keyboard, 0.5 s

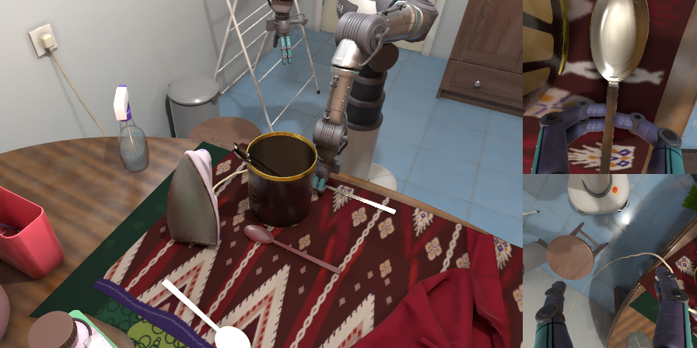R 52 543 1052, 0 100 0, 30 0 -96, 83, tips 0 -50 96, 8 49 97, -8 49 97. L 152 756 744, 0 100 0, 49 0 87, 4, tips 0 8 82, 8 -7 83, -8 -8 83. Camera 1456, 0 69 72, 100 0 0

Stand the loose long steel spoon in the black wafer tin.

L> r38 x4
